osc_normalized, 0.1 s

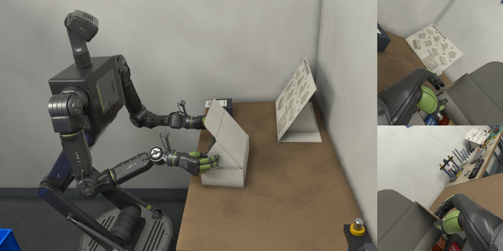R 561 -140 132, 84 53 -12, 53 -85 2, 5, tips 14 37 124, 24 56 126, 6 58 128, -10 43 56, -22 42 51. L 554 112 124, 82 -55 -14, -56 -83 0, 30, tips 14 -24 124, 23 -69 126, 5 -69 126, -10 -42 58, -22 -41 52. Base. Camera 800 -1209 884, -26 84 -48, 97 23 -11

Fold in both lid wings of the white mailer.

[0.000, 0.000, 0.000, 0.000, 0.000, 0.000, 1.00, 0.000, 0.000, 0.000, 0.000, 0.000, 0.000, 0.001, -0.007, -0.005, 0.000, 0.000, 0.000, 0.000, 0.000, 0.000, -0.047, 0.010, -0.008, 0.011, 0.001, -0.005, -0.07, 0.000, 0.000, 0.000, -0.001, 0.013, 0.004, 0.003, 0.007, 0.004, 0.000, 0.005, 0.012, 0.001, 0.004, 0.009, 0.000, 0.000, 0.000]
